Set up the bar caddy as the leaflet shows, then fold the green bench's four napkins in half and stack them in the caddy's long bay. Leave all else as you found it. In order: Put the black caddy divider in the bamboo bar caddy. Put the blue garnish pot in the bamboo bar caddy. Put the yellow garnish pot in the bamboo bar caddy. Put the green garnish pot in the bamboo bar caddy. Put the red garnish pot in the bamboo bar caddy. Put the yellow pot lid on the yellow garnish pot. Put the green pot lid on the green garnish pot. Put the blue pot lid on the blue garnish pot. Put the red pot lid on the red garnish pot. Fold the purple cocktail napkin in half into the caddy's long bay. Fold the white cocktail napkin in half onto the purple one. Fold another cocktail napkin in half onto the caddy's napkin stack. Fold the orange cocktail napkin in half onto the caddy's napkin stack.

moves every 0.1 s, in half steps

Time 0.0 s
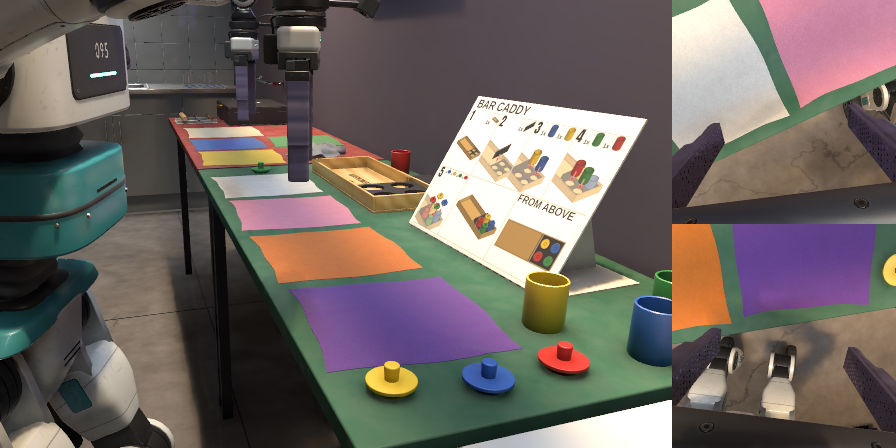C517 R484541439500600500501500400128e456485371 L443542600500600500501500400128e369473590

hold
B500500503
B500500511
B500500521
L499500501 B500500532
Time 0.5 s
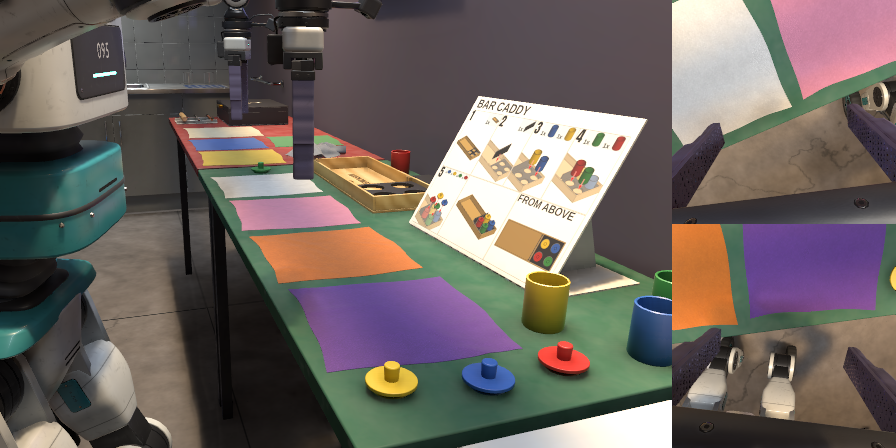C517 R485541444500600500505500400128e459485373 L437542603500600500505500400128e364473589

R500500503 B500500542
L499500501 B500500551
B500500559
L497500500 B500500565
L497500500 B500500571
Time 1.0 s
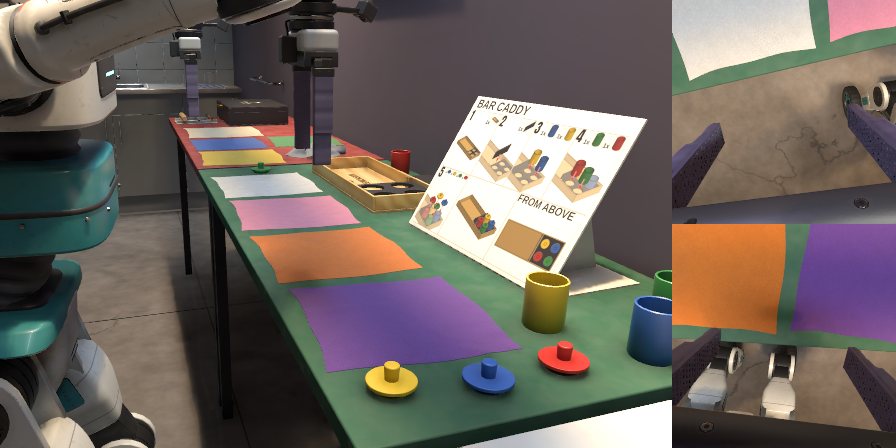C517 R486541469500600500527500404128e475485392 L404542613500600500527500404128e339473584

B500500575
B500500577
B500500577
B500500577
B500500575
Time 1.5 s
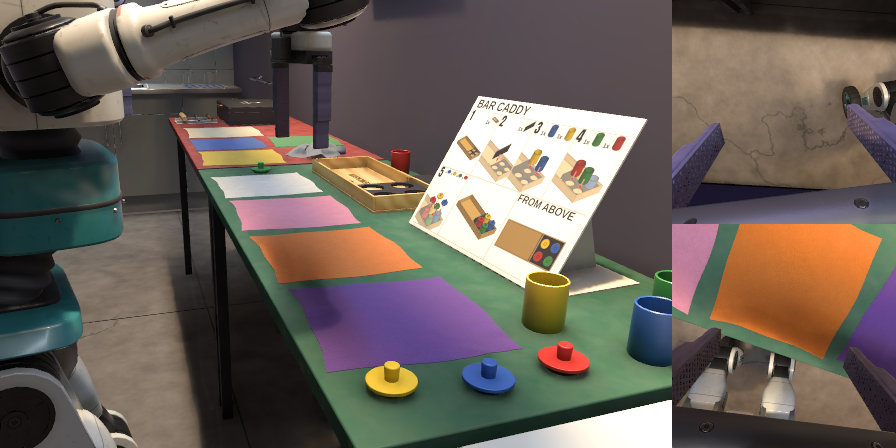C517 R479541501500600500554500416128e491485424 L359542615500600500554500416128e305473568

B500500572
B500500567
R500500500 B500500560
B500500553
B500500544
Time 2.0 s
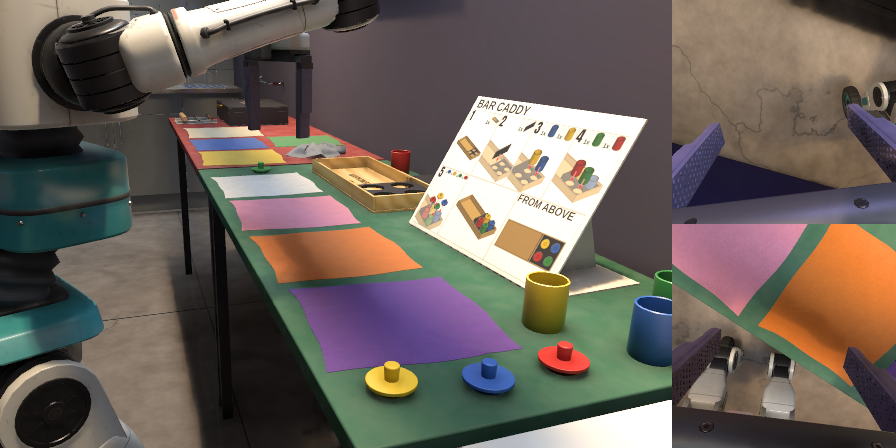C517 R467541524500600500572500431128e497485454 L324542607500600500572500431128e281473547

B500500535
R501500499 L503500500 B500500524
B500500514
R501500499 L503500500 B502500505
R501500499 L501500501 B512500500
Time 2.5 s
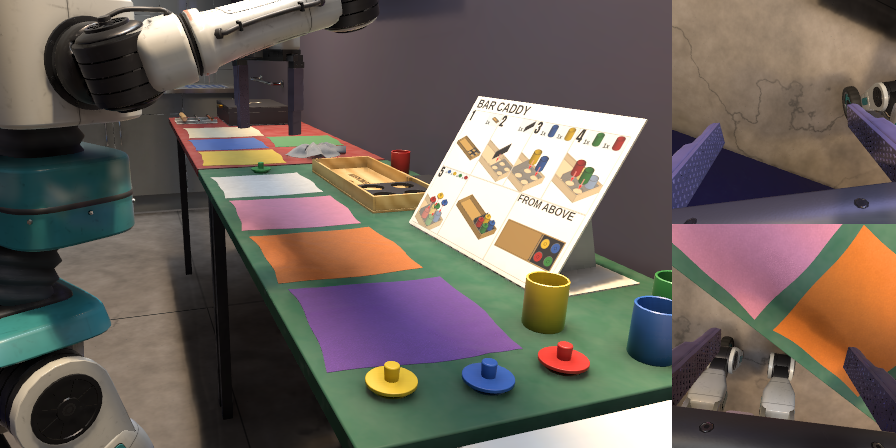C517 R463541529500600500576500435128e498485464 L315542603500600501576500435128e275473540

B526500499
B541500500
B551500500
B556500500
B557500501
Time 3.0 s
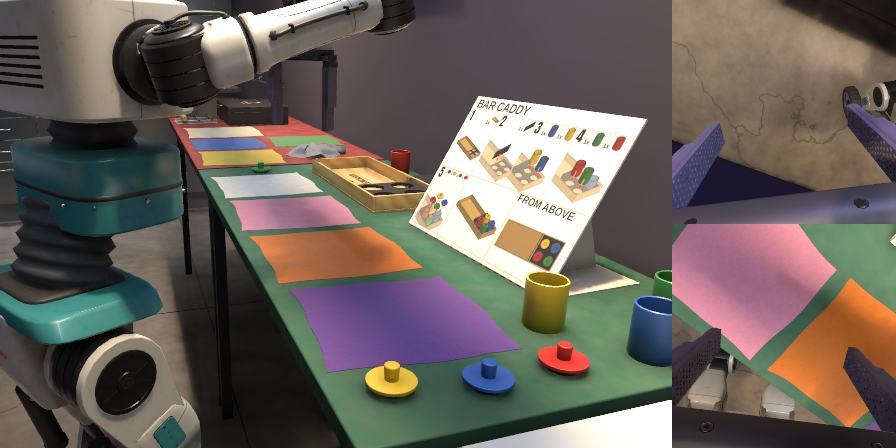C517 R480541549500600500576500435128e512485480 L332542623500600500576500435128e289474557

B553500501
B544500500
B531500500
B517500500
B504500498
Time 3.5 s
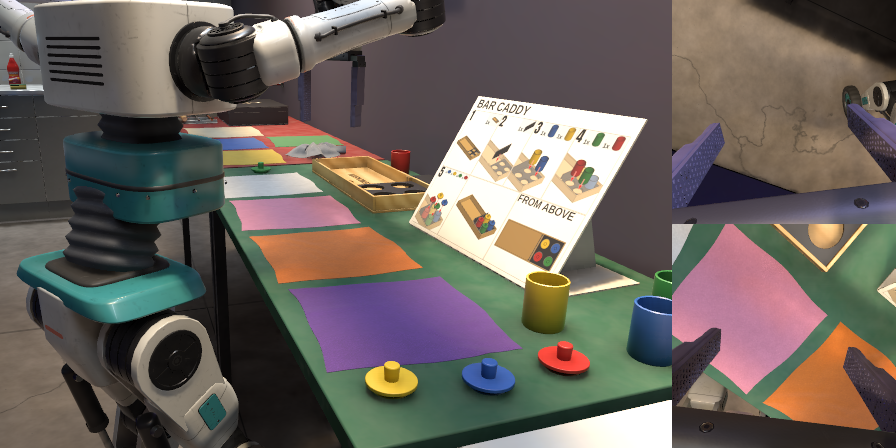C517 R492541563500600500576500435128e526485497 L344542638500600500576500435128e303474574

B498500493
B498500485
B500500477
L504502501 B501500469
L503500500 B501500461
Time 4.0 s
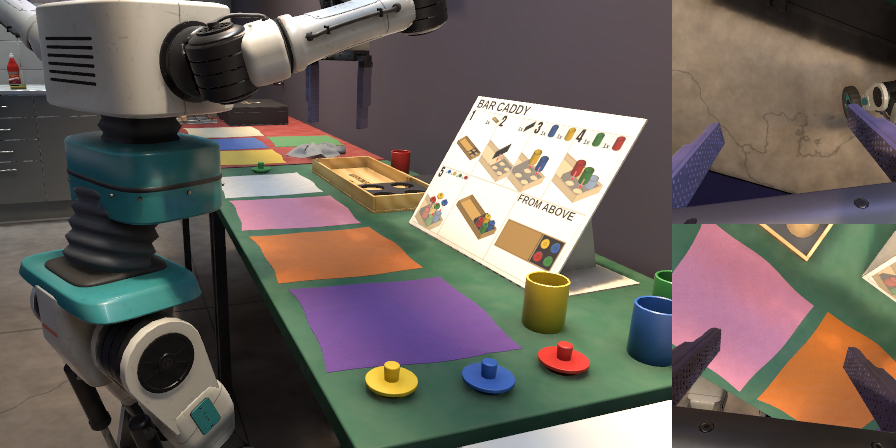C517 R497541555500600500571500429128e525485488 L355542641500600500571500429128e308474580

R501500499 B500500454
R501500499 B500500448
B500500442
L501500501 B501500437
B500500432
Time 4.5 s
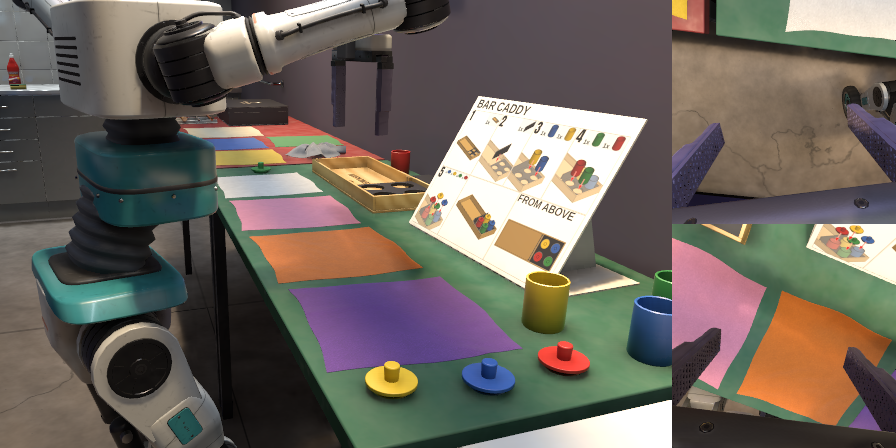C517 R508541533500600500554500416128e522485463 L388542649500600500554500416128e328474598

R501500499 B500500428
L501500499 B500500425
B500500422
B500500420
B500500418
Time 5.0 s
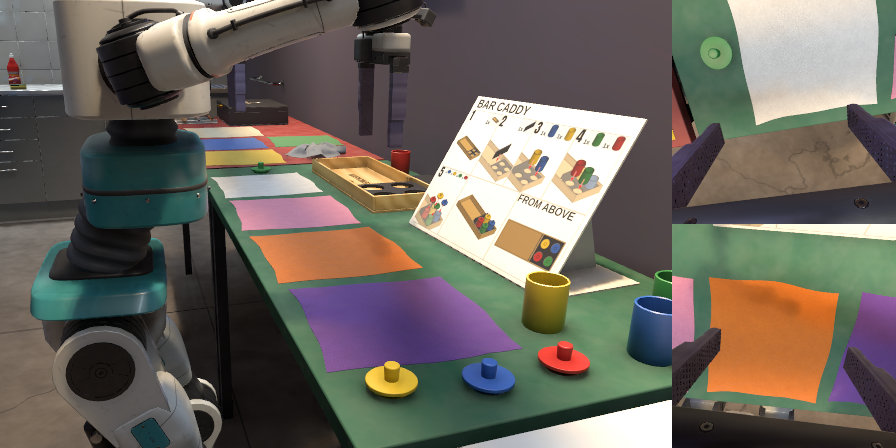C517 R514541501500600500526500404128e507485430 L434542646500600500526500404128e361474616

B500500418
B500500419
B500500421
B500500422
B500500425
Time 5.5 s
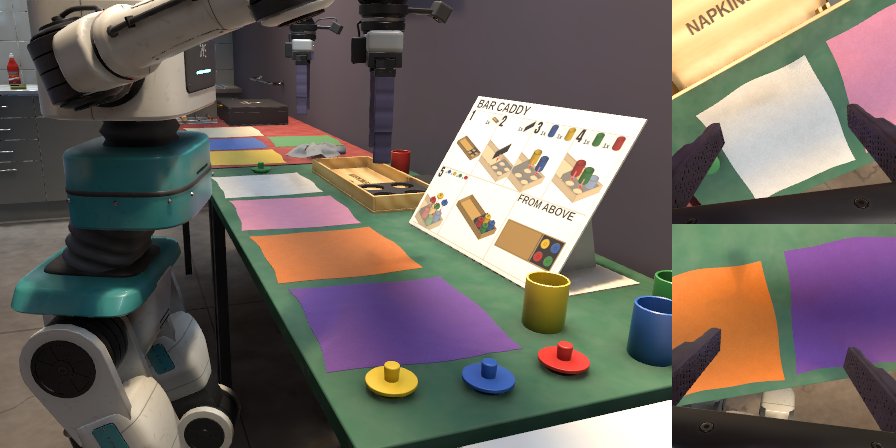C517 R511541467500600500496500400128e482485402 L479542630500600500496500400128e400474623

B500500429
B500500433
B500500438
B500500444
L499500501 B500500450
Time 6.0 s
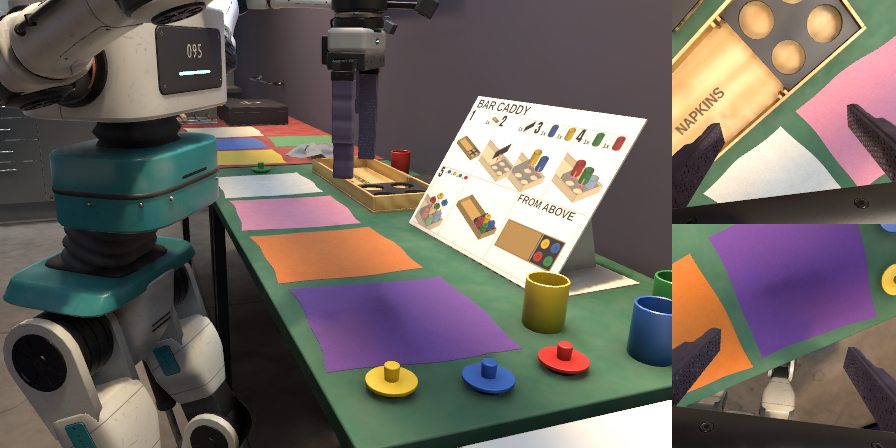C517 R501541442500600500472500404128e457485385 L508542608500600500472500404128e432474620

B500500456
R500500503 B500500463
B500500471
L499500501 B500500479
B500500487
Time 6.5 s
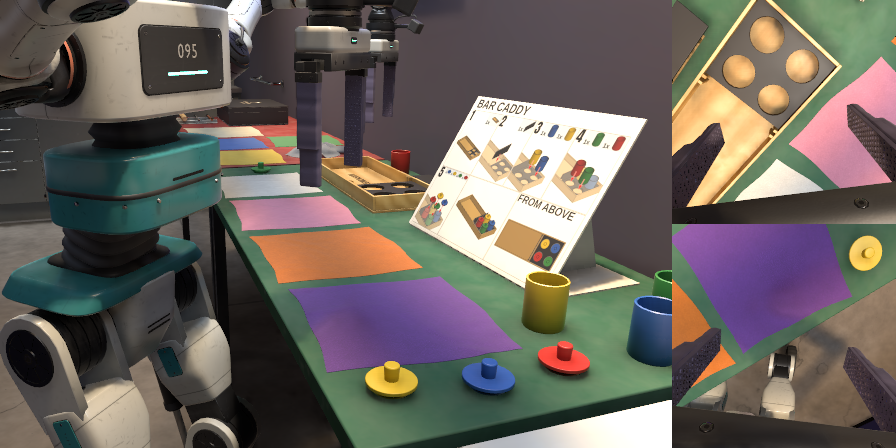C517 R494541432500600500461500408128e442485380 L521542595500600500461500408128e448474615

L499500501 B500500494
R501500501
hold
R500500500
hold
hold
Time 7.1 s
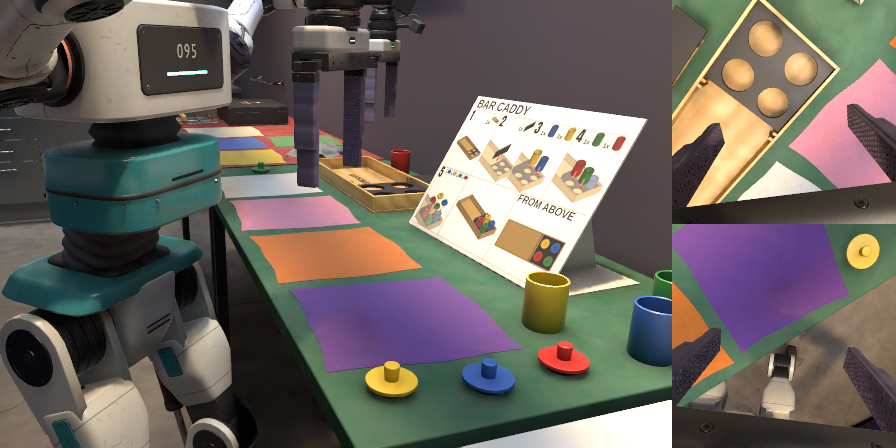C517 R494541431500600500461500408128e441485380 L521542595500600500461500408128e448474615

L510506504500508500496
L523512511501516499489
L533518515501524499500
L538522518503528497481
L543524520503530497500
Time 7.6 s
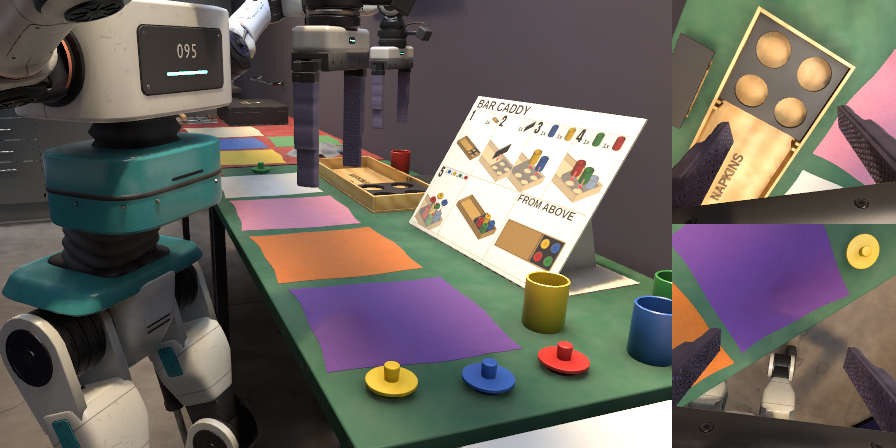C517 R494541431500600500461500408128e441485379 L529547599502600502443502418109e454478616

L544524521503532497492
L544524521503534497500
L545524520501534496493
L545524520501534496500
L547524521504532496492
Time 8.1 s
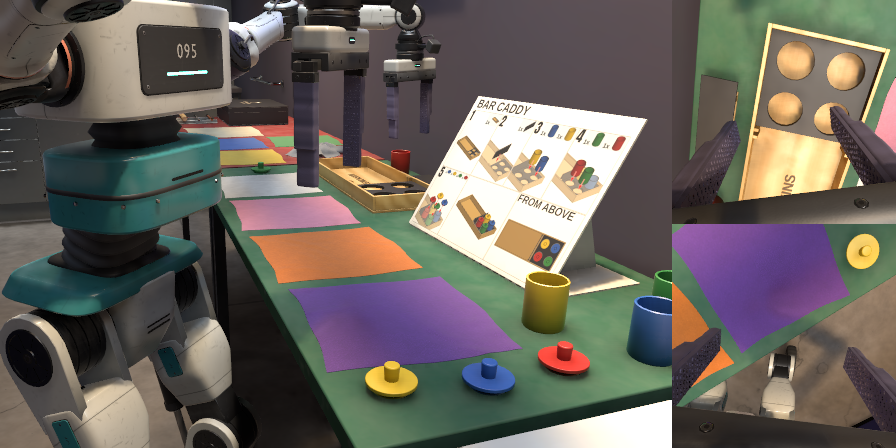C517 R494541431500600500461500408128e441485379 L541553604504600502420505440086e463487617

L547524521504532496500
L545526520503534497492
L545528520503534497500
L548534522504532496500
L550544524503520497500e547620479
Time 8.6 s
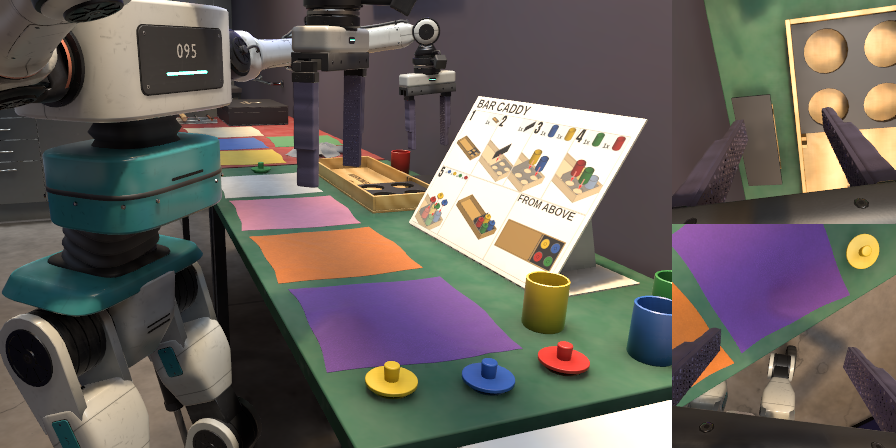C517 R494541431500600500461500408128e441485379 L553562610508600503406508466078e473505616

L551556522501508499500
L551554514
L543550514
L534540511
L526528508
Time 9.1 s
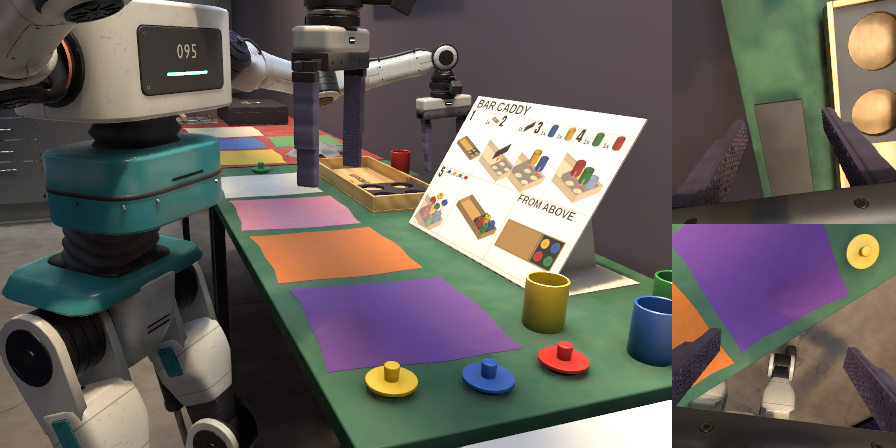C517 R494541431500600500461500408128e441485379 L565575614508600502405508468078e486523606

L513514504501500499500
hold
hold
hold
L501510501
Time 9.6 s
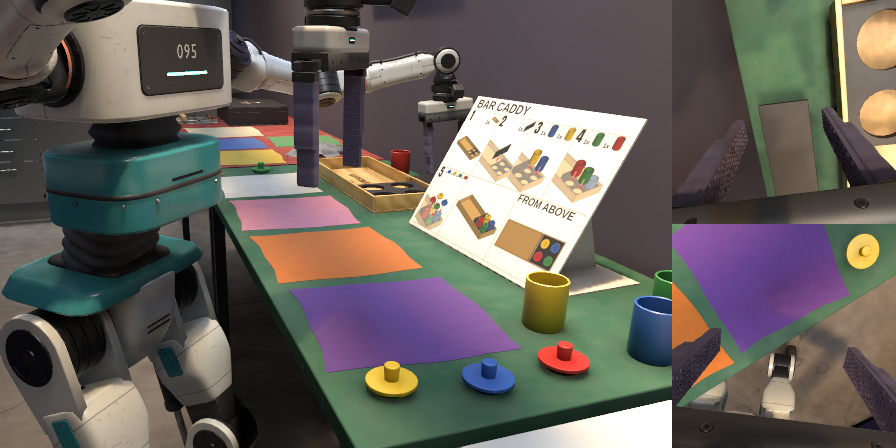C517 R494541431500600500461500408128e441485379 L566576614508600503405509469078e487524605

L504522501
L503534500
L503542500
L504544501
L506542500
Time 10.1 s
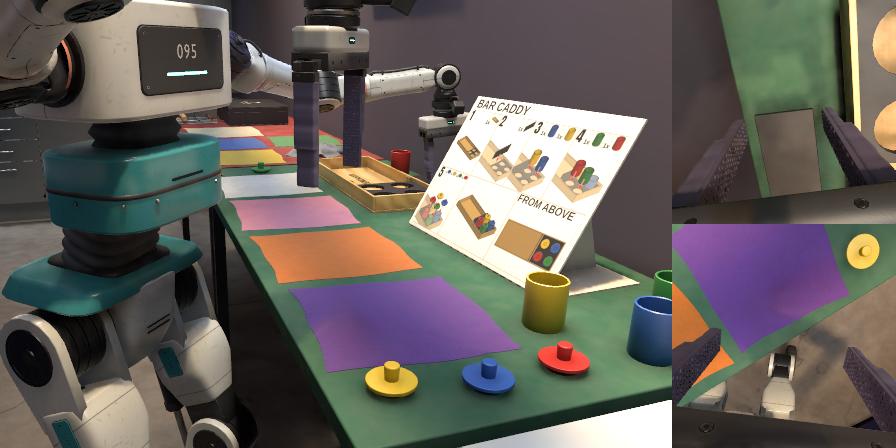C517 R494541431500600500461500408128e441485379 L567587615508600503405508468078e487527604

L504532499
L501520501
L501510501
hold
hold
hold
